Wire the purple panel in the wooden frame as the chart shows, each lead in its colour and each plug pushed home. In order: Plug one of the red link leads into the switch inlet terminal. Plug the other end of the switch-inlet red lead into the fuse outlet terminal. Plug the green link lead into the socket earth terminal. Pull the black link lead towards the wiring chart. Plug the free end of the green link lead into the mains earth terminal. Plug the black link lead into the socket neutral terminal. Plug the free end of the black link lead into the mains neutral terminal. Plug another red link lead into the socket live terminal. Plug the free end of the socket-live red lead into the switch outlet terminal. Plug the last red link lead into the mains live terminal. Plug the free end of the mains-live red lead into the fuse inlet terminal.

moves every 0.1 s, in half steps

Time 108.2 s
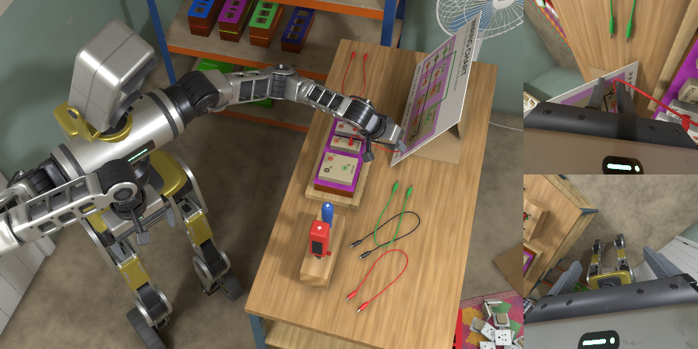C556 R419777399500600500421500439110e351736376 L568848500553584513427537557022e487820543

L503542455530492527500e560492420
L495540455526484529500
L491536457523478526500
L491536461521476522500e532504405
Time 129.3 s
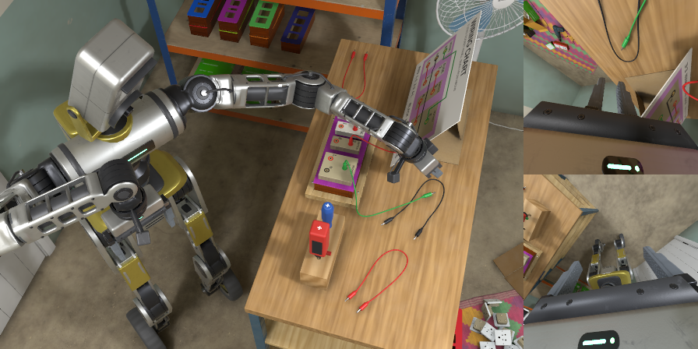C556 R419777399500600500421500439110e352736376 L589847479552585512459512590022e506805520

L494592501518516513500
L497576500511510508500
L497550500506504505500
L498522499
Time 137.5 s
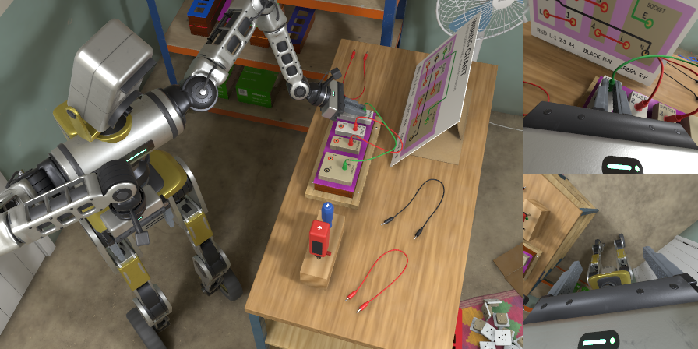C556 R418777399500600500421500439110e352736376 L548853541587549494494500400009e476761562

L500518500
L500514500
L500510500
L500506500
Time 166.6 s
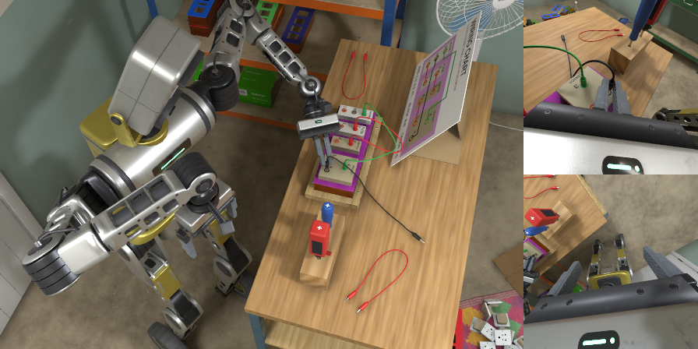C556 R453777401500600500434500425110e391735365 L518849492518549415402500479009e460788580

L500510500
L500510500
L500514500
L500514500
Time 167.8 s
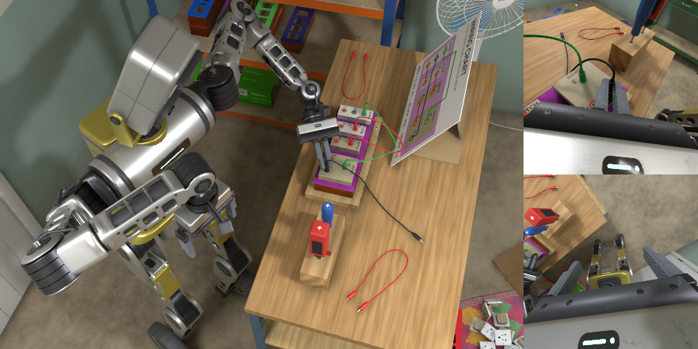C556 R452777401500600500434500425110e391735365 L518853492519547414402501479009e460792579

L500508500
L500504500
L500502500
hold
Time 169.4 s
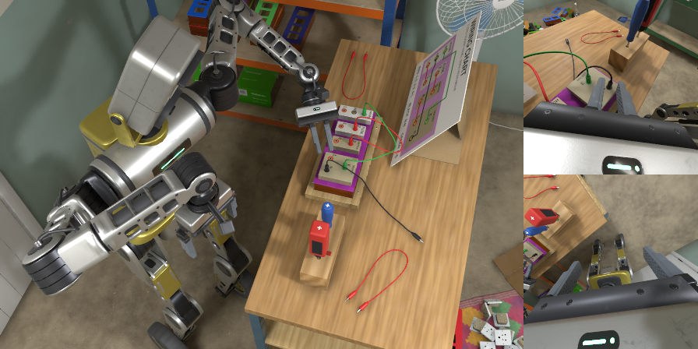C556 R453777401500600500434500425110e391735365 L517841498517550415402506483022e453784580

L526466484512524467500
L533478472515530459500e542512496
L539486466515532454500
L540488465517532453500
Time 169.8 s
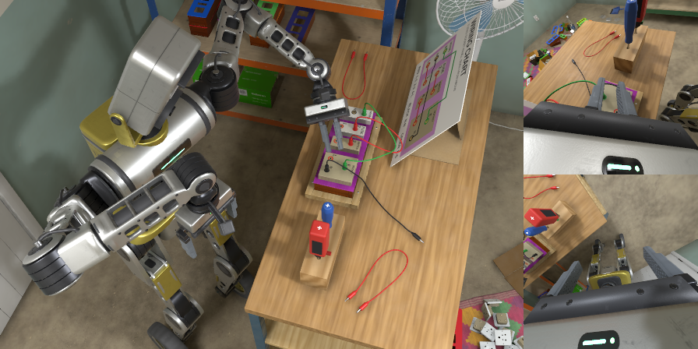C556 R453778401500600500434500425110e391736365 L524836493515555418406535506022e461785580

L541492463517532453500
L542494462517532453500
L542496462519532452500
L542496462519530452500
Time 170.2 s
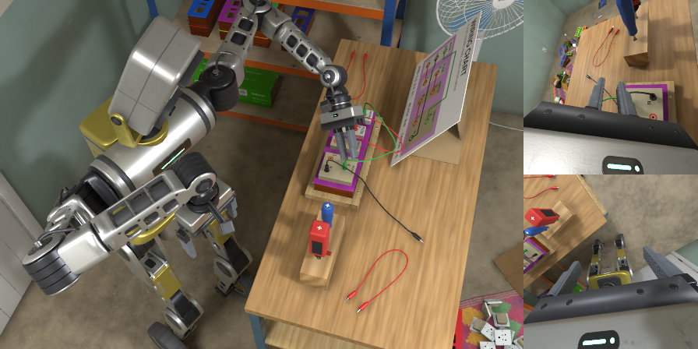C556 R453777401500600500434500425110e391736365 L533834484516560422429562534022e475784577

L542498462519532452500
L545500461519532452500
L545500461519532452500
L544500460519530452500
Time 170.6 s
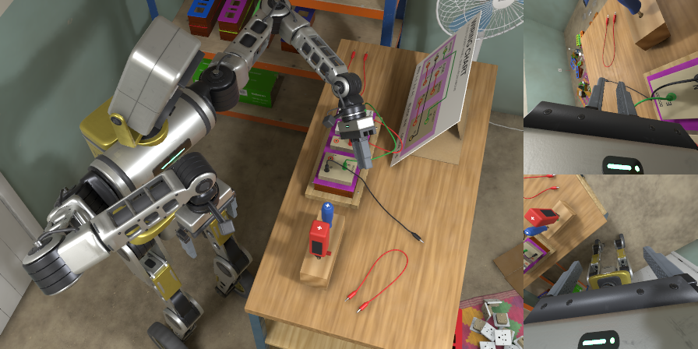C556 R453777401500600500434500425110e391736365 L542834477519565426461574554022e488783571

L545500458519530452500
L546500459519532452500
L546502459521532454500
L548506458521530454500
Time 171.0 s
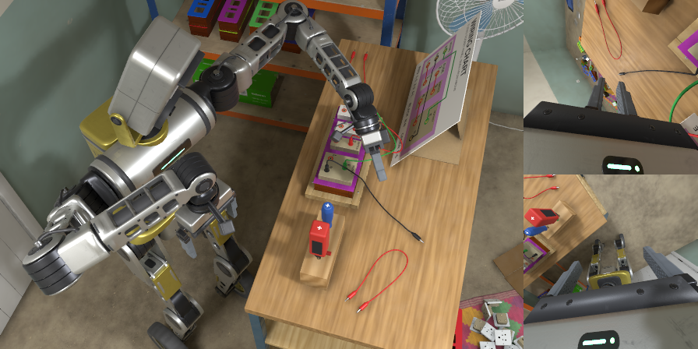C556 R453777401500600500434500425110e391736365 L553834467526568431508569571022e499783563

L548514458523530455500
L546526459526530457500
L546540459529532459500
L546550459532532462500e552502434
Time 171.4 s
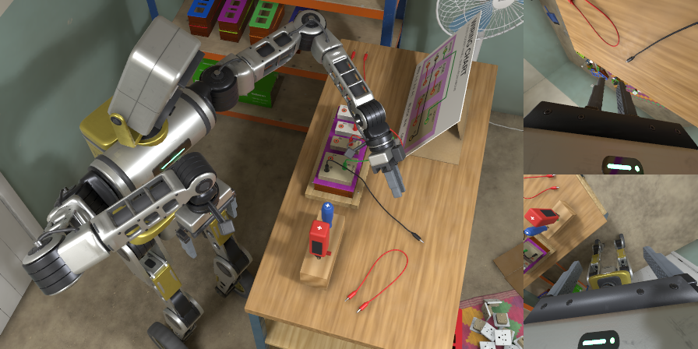C556 R453777401500600500434500425110e391736365 L562839459533570436542550576022e510784552

L545560461534532463500e550504427
L544566463534530466500e544508425
L537568470531526471500e535512434
L527566475525520476500
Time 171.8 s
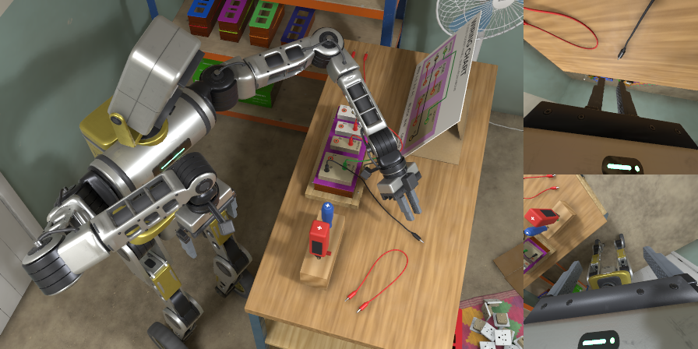C556 R453778401500600500434500425110e391736365 L573854449538576448571512570022e519785537

L519556484517514483500
L511546491510508490500
L507528497
hold
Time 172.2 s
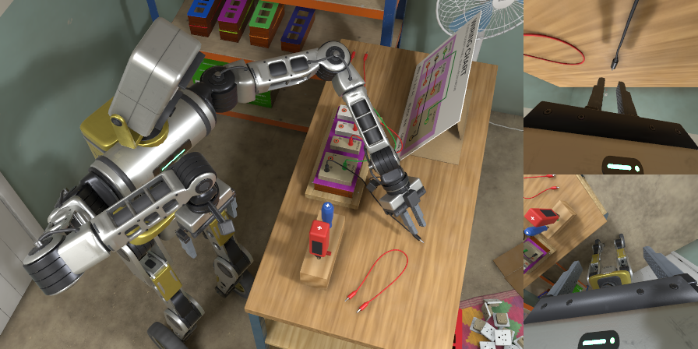C556 R453777401500600500434500425110e391736365 L576864447541577451576500565022e522788530

L500498500500500500500
L497498500
hold
L500500500
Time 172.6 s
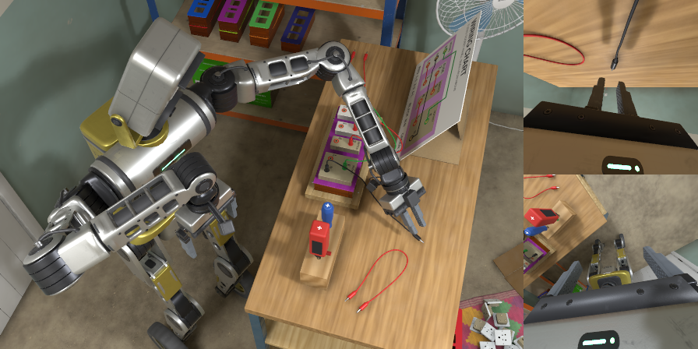C556 R453777401500600500434500425110e391736365 L576864447542577451576500565022e522788530

L500502500
L500512500
L500524500
L501530498
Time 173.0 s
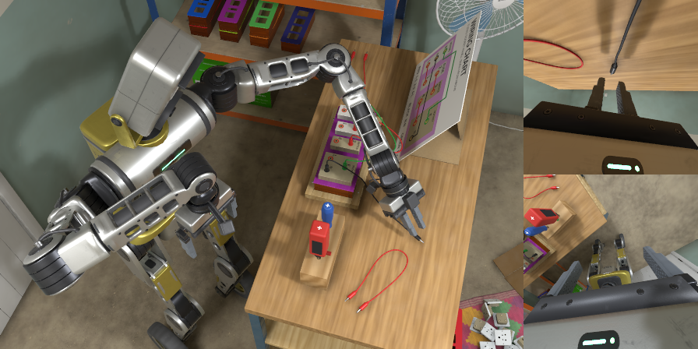C556 R453777401500600500434500425110e391736365 L576867447541577451576500565022e522789529

L502532501
L502530501
L500526500
L498518499
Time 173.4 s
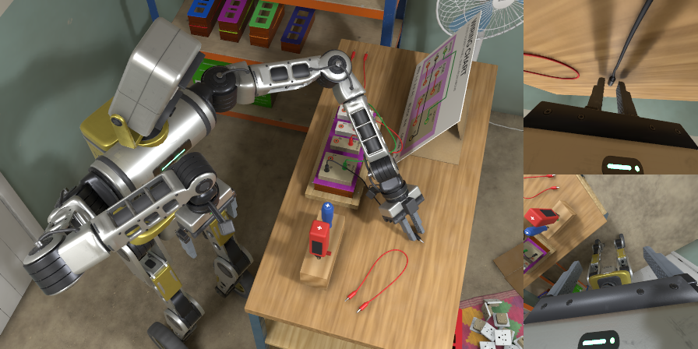C556 R453777401500600500434500425110e391736365 L576873447541577451576500565022e523792527

L500512500
L502504501
hold
hold
L502502501500500500478
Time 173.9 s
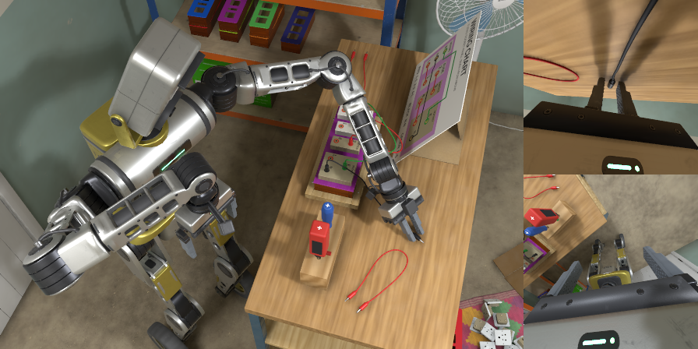C556 R453777401500600500434500425110e391736365 L576874447541577451576500565021e523793526

hold
hold
L500502500
L500496500
L498476503499498502500
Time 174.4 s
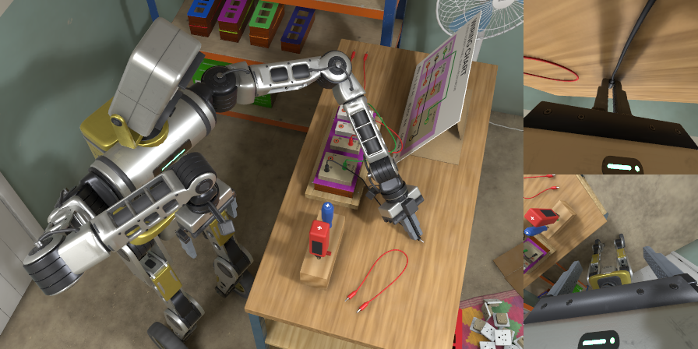C556 R453778401500600500434500425110e391736365 L576873447541577451576500565009e523793527

L496450509495494504500
L490424520489488509500
L483408530482482514500
L478398541476476520500
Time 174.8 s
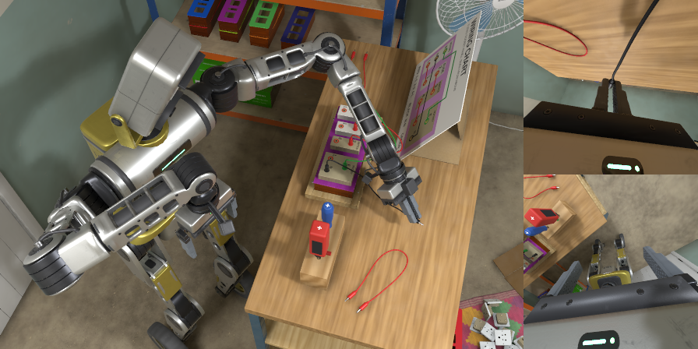C556 R453777401500600500434500425110e391736365 L573856452541575448568513572009e519787537

L474392550471470523500e454472585
L471390558469468527500e444478585
L468394561470468528500
L466410564472466529500
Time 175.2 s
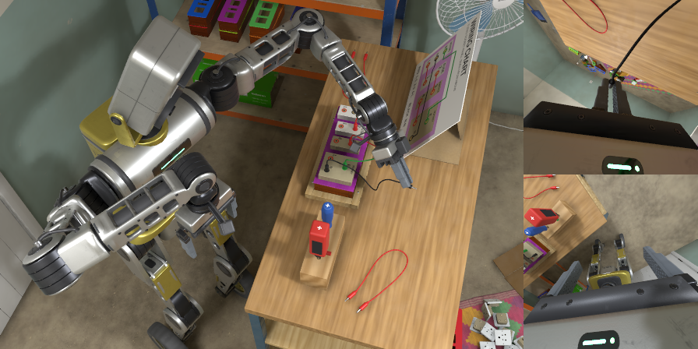C556 R453778401500600500434500425110e391736365 L567836463540571442548538580009e508783555

L465424569474464533500
L463444572476464540500
L462464574480464545500e439510544
L464482575482464549500e443516538
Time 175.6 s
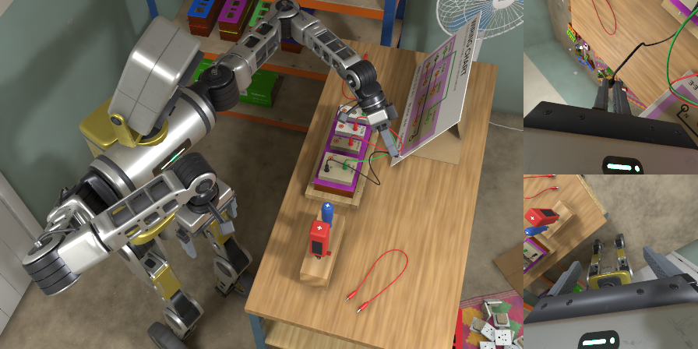C556 R453778401500600500434500425110e391736365 L558822481536572441506562579009e494784567

L462496576484464550500
L465502576484464550500
L468502575484464550500
L474500575483462547500
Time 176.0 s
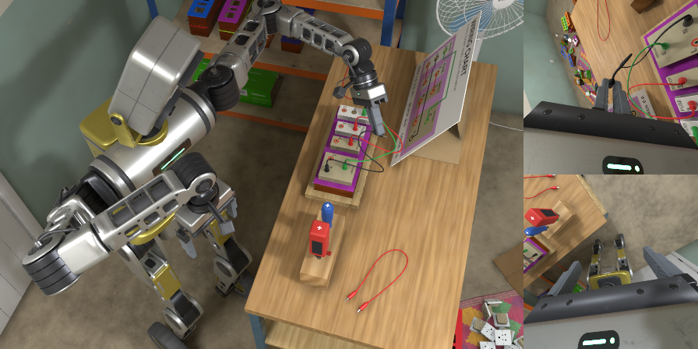C556 R453777401500600500434500425110e391736365 L551822497524576439462565566009e482786574

L480502576482460546500
L485502576480460545500e458510514
L486504574481460543500e459510512
L488508572481460543500e463504510
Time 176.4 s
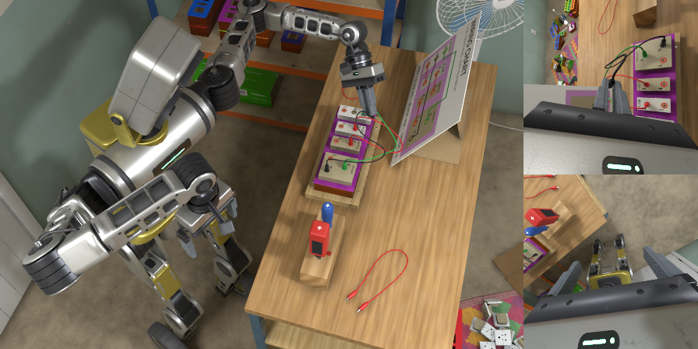C556 R453778401500600500434500425110e391736365 L547823514519574435425553539009e472787577

L489514573481460543500e470500508
L490518572481460543500e477500505
L490522569481460543500e477500505
L490524569481460543500e485496504
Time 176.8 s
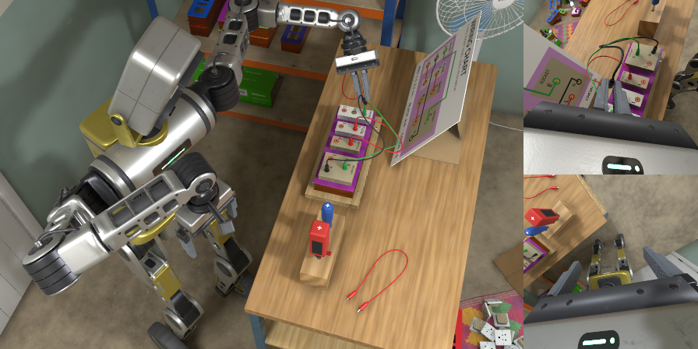C556 R453777401500600500434500425110e391736365 L545826528516570430406532510009e465788579

L489528566482464542500e486500502
L491538557484468536500
L495550545487474528500
L496560529493482517500
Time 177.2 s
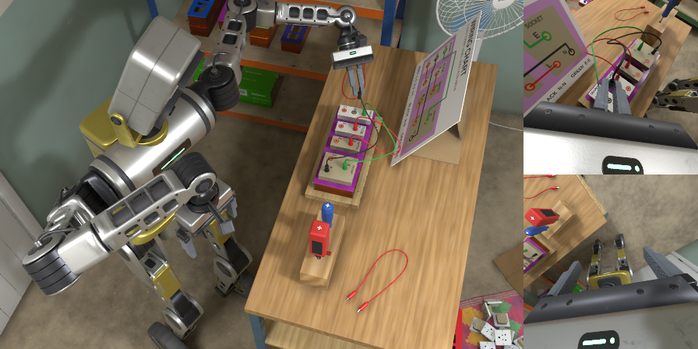C556 R453777401500600500434500425110e391736365 L543836541516565425402503482009e464788579

L498564516496490509500
L500562507
L500552503
L500528500
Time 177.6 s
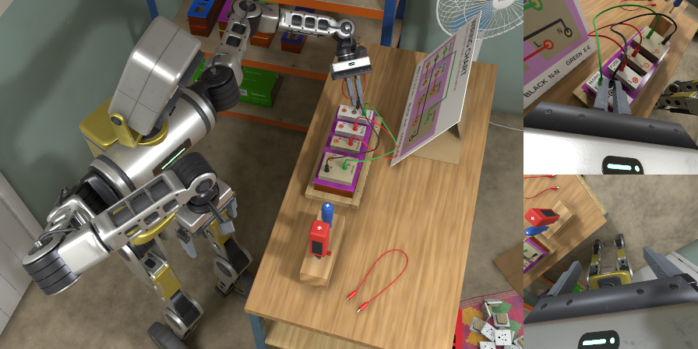C556 R453777401500600500434500425110e391736365 L543848542516564425402500479009e465791578

hold
L498500499
hold
hold
hold
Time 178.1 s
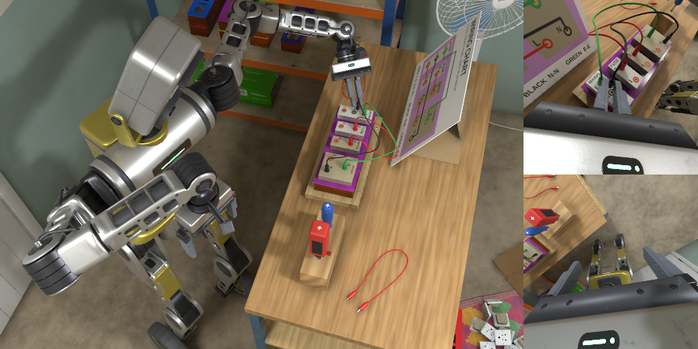C556 R453777401500600500434500425110e391736365 L543848542516564425402500479009e465792578

L497500500
L493502503502500501500
L489502505
L489502505502500501500
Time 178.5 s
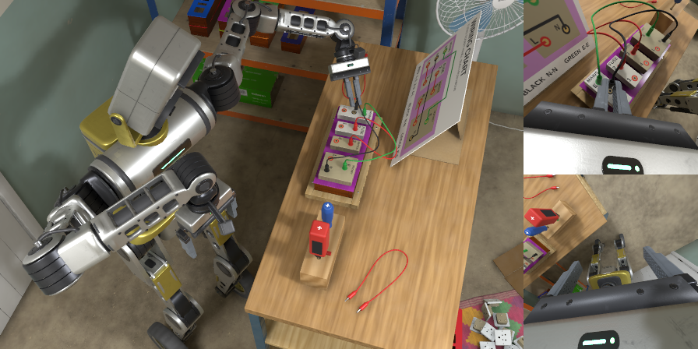C556 R453777401500600500434500425110e391736365 L542849543516565426402500479009e464791579

L495504504
L499506502
L500508500
L500510500
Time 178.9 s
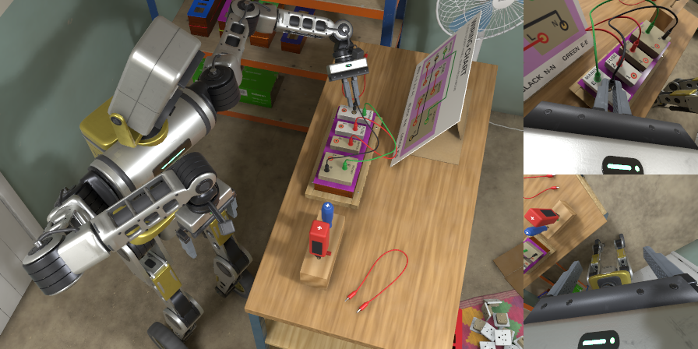C556 R453777401500600500434500425110e391736365 L541850543515565426402500479009e464791579

L500510500
L500512500e501510498
L500514500e501510498
L500516500e498508499
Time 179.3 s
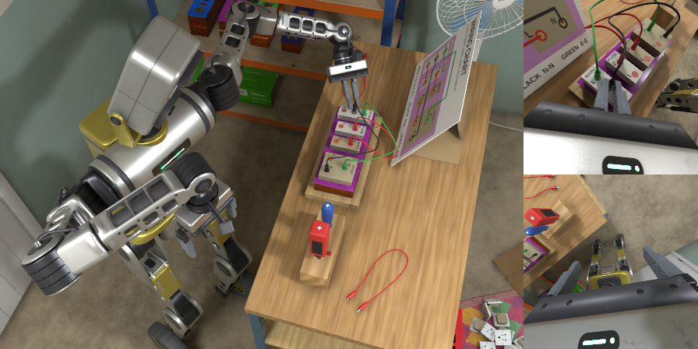C556 R453777401500600500434500425110e391735365 L541851543516565425402500480009e464793578

L500516500
L500518500
L500522500
L500524500503500502500
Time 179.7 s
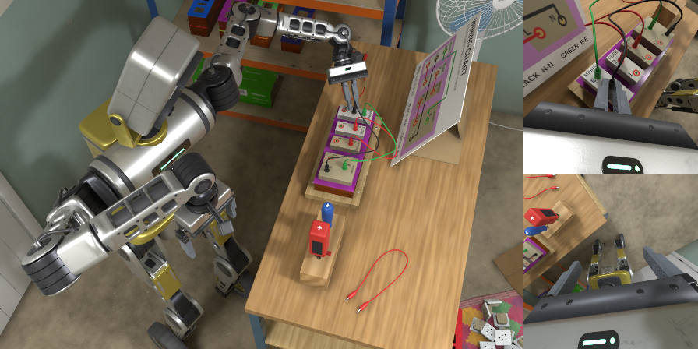C556 R452777401500600500434500425110e391736365 L541853543516564425402500479009e465794578

L500520500
hold
L500518500
L500512500
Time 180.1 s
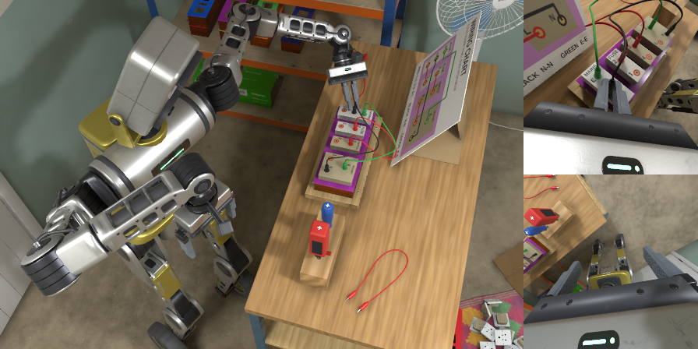C556 R452778401500600500434500425110e391736365 L541853543516564425402500479009e465794578

L500508500
L500506500
L500504500
hold
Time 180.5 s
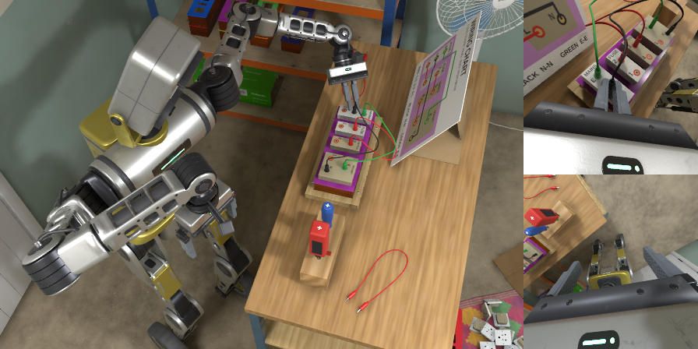C556 R453778401500600500434500425110e391736365 L541853543515565425402500480009e465794578

hold
L500500500500500500500
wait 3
L500500500500500500512
hold
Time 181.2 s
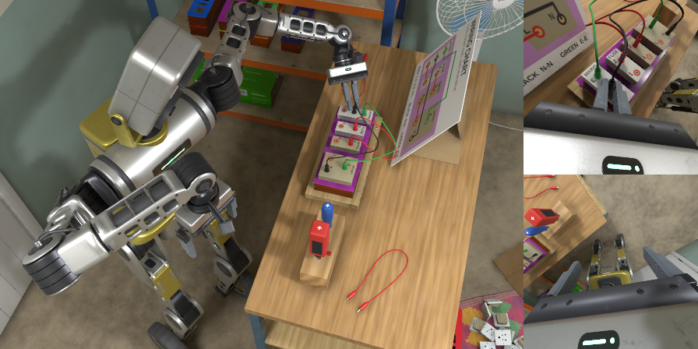C556 R453777401500600500434500425110e391736365 L541853543515565425402500479022e465794578

hold
hold
L499496504
L497484515502500501500
L494468523
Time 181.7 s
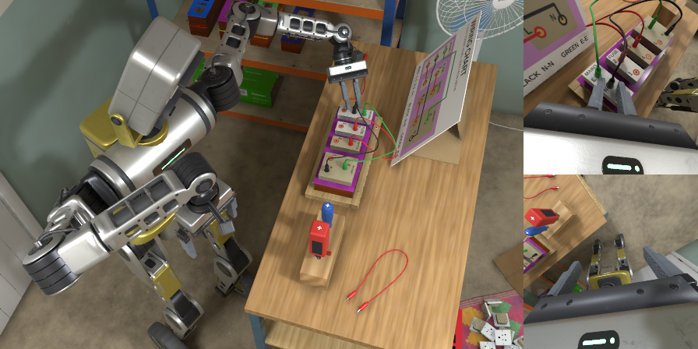C556 R453777401500600500434500425110e391736365 L541853544515565425402500480021e464793578

L493448520500498503500
L494434508499498509500
L494432481496498519500
L495438449494496533500
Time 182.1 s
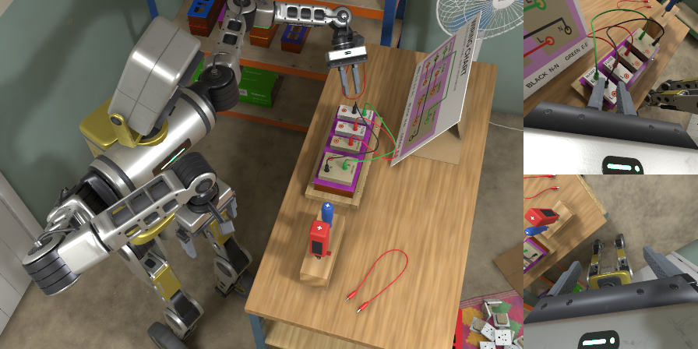C556 R453777401500600500434500425110e391736365 L539841547513566426403495478021e463787579

L495454418492494546500
L493470397493494554500e551480490
L491484385497494559500e562490485
L492492381500492562500
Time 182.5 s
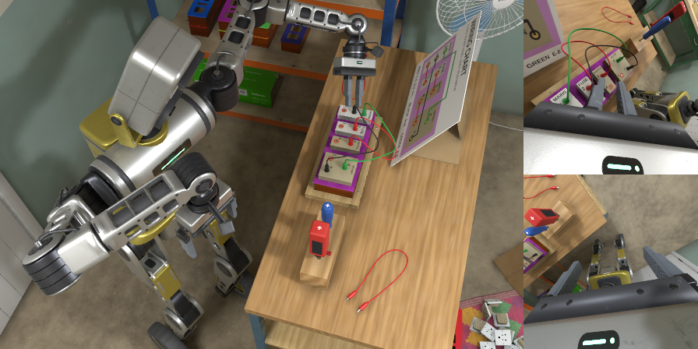C556 R453777401500600500434500425110e391736365 L538831525490563423414455475021e473782577

L492496381506492561500
L492498381511492560500
L492500381517490559500
L492500381522490558500
